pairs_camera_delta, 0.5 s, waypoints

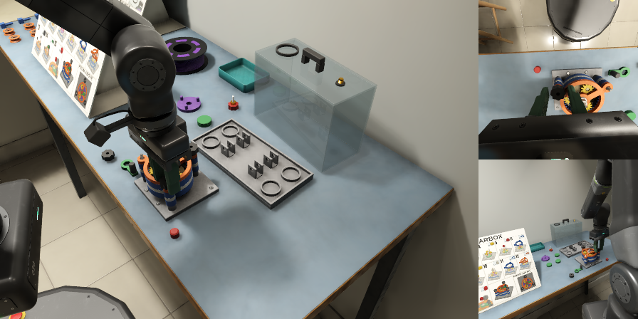R -125 35 676, 1 73 68, -66 -51 56, 34. Base. Camera 567, -1 -73 -68

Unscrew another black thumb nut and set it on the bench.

position x=+1 y=+0 z=+0 rotation rx=-0.1 ry=-5.6 rz=-5.1 grip=-34 | base forward=-1 left=+0 turn_left=+0.0
